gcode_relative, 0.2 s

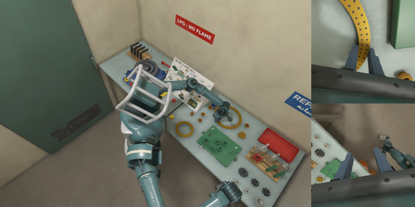R 415 -379 1173, 0 0 -100, -95 -33 0, 46. L 593 226 861, 0 0 -100, -91 -41 0, 22. Base. Camera 134 -486 2153, -4 56 -83, 100 4 -2

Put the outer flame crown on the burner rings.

T2 G91 G1 X0.2 Y-0.3 Z23.1 A0.0 B0.0 C0.0 S0.0
